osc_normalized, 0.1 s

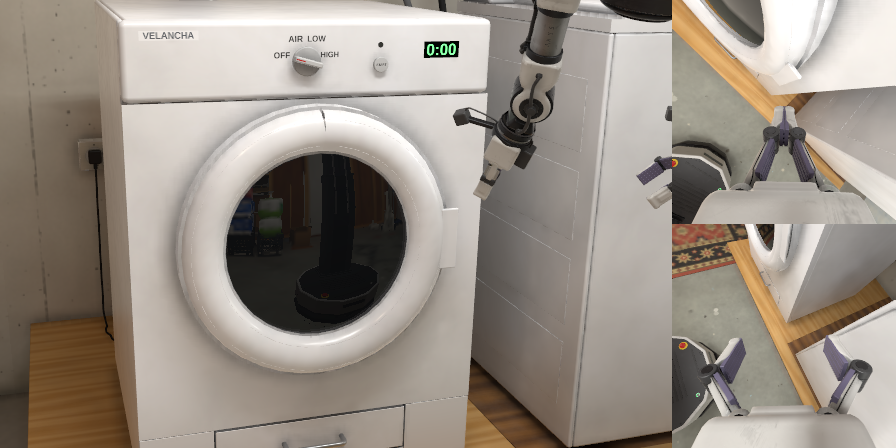R 609 -179 867, 41 64 -65, 90 -41 16, 96. L 698 101 865, 52 10 -85, 66 -68 33, 0. Camera -724 837 1267, 91 -29 -29, -30 -95 2

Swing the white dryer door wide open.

[0.000, 0.000, 0.000, 0.000, 0.000, 0.000, -1.00, 0.017, -0.001, -0.003, 0.000, 0.000, 0.000, 1.00]
